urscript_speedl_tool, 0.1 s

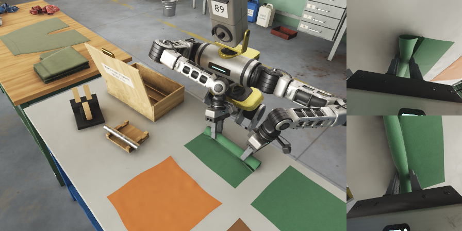R 183 757 750, 0 94 -35, -73 -24 -64, 27. L 284 756 636, -34 94 4, -73 -24 -64, 27. Base. Camera 780, 0 66 76, 100 0 0

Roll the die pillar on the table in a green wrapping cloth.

speedl(in_tool([0.000, 0.007, 0.000, 0.56, -0.04, 0.14]), a=5) # right
rq_move(207) # right
speedl(in_tool([0.000, 0.015, 0.000, 0.60, -0.01, -0.16]), a=5) # left
rq_move(207) # left
set_base([0.000, 0.000, 0.00])
